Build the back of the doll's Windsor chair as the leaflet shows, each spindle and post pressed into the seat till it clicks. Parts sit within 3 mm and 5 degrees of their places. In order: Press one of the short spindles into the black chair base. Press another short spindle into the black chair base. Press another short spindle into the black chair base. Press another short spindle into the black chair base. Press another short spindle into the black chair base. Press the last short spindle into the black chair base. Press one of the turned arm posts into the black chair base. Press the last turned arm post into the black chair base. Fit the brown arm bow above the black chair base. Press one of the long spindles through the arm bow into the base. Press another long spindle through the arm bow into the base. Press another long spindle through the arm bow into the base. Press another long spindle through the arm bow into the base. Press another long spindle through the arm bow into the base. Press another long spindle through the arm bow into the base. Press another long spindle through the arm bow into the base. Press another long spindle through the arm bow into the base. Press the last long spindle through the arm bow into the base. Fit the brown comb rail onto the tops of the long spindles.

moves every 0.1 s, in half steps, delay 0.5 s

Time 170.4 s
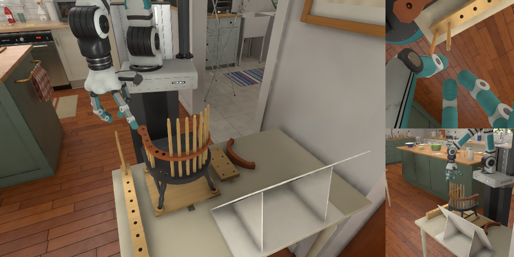C535 R437589388501600500410501456019t500483647i613464629m510514647r490514647l389464631e444463468

hold
hold
hold
hold
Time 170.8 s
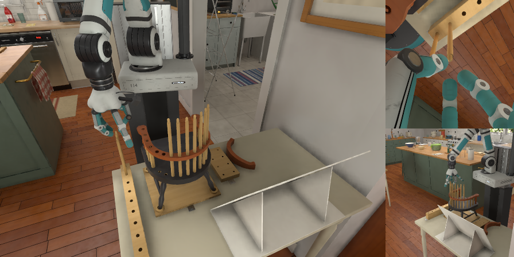C535 R435599389500600500407500464019t500483647i613464629m510514647r490514647l389464631e443465461

hold
hold
R500500500
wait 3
R498516501
R498536501
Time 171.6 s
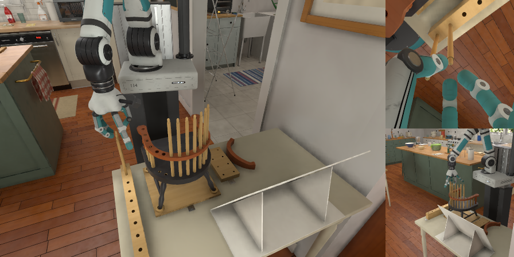C535 R435601389500600500406500465019t500483647i613464629m510514647r490514647l389464631e443465459

R498550499
R498556499
R498558501
R499552502t500502500m499499500r501498500l498499498
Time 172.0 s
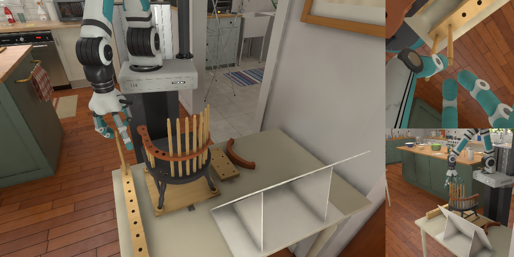C535 R436602388500600500406500465019t500483647i613464629m510514647r490514647l389464631e443465458

R499538502t500505500m497496500r503496500
R499524502t500505500r503496500
R498512501t500505500m497496500r503495500l499500499
Rt500505500m497496500r503495500
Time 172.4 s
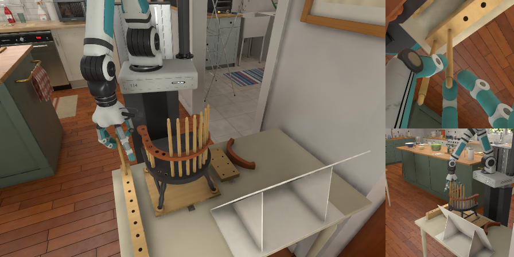C535 R435614388500600500406500465019t500483647i613464629m510514647r490514647l389464631e442469447

R499500502t500505500m497496500r504495500
Rt500502499m499499499r502498499
Rt500512492i497501503m493491493r507490492l501500500
Rt500522483i494502505m488483485r513483484l503501502
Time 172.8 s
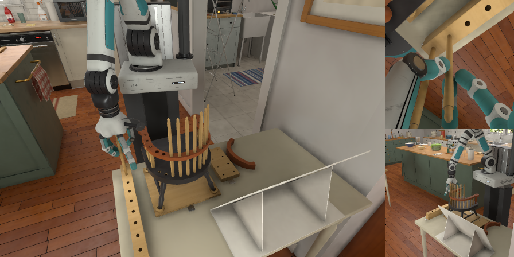C535 R435621388500600500406500465009t500488647i613464629m508511647r492510647l387463629e441471441

R498496501t500528477m484479480r516478479l505502504
R498476501t500526479i494502505m484479482r516479481l505501504
R499454502i494502505l503501503
R499426504t500525480i494502505l502500501
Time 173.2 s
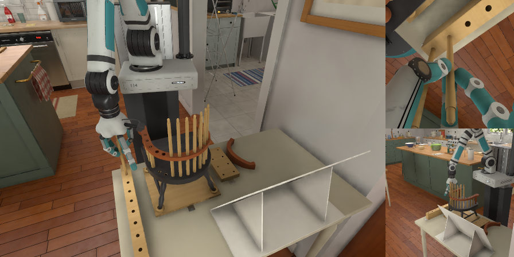C535 R435621388500600500406500465006t500490647i613464629m507509647r493509648l389464631e441471441

R499406502500498500500i494502504m484479481
R502396501500492500500i493502504l502501502
R505396495500484500500i493502504l505502503
R512398487500480500500i493502504r517480481
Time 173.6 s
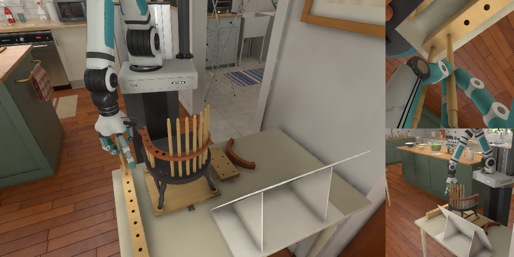C535 R435616388500600500406500465003t500492645i605466635m506509646r494507646l398467639e442469446

R521402479502480501500t500525481i493502504l503501502
R535410466502480501500i494502503l503501502
R546420455501480498500
R558432450501480498500l501500500
